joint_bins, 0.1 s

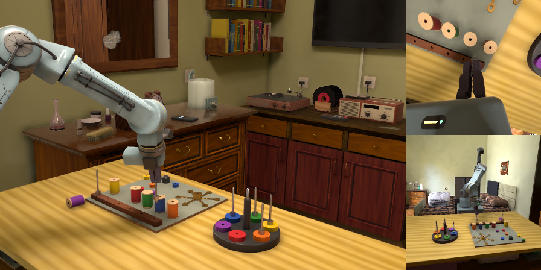R joints -31 43 -47 97 44 58 87, 645 37 125, 29 18 -94, 56 -83 2, 3. Torso joints 529. Base. Camera -86 -806 527, 71 66 -25, 68 -73 1

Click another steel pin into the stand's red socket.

139 130 130 122 125 133 121 0 128 128 128 128
